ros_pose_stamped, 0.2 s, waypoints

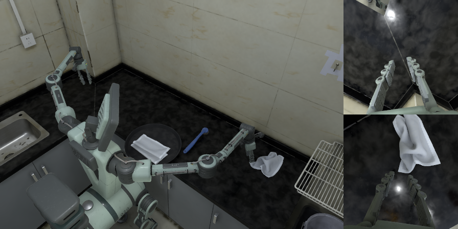R 705 -526 786, 18 -16 -97, -66 -75 0, 40. L 486 689 884, 0 -14 -99, -64 76 -11, 37. Camera -326 -827 2027, 56 48 -68, 65 -76 -1
right_pose: {position: {x: 0.7047, y: -0.5262, z: 0.7864}, orientation: {x: 0.928, y: -0.352, z: 0.115, w: 0.044}}
right_gripper: {position: 0.0396}
left_pose: {position: {x: 0.4864, y: 0.6891, z: 0.8838}, orientation: {x: 0.339, y: -0.938, z: 0.067, w: 0.022}}
left_gripper: {position: 0.0370}

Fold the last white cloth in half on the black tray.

right_pose: {position: {x: 0.7108, y: -0.5318, z: 0.7704}, orientation: {x: 0.928, y: -0.352, z: 0.115, w: 0.044}}
left_pose: {position: {x: 0.4867, y: 0.6890, z: 0.8839}, orientation: {x: 0.339, y: -0.938, z: 0.067, w: 0.021}}
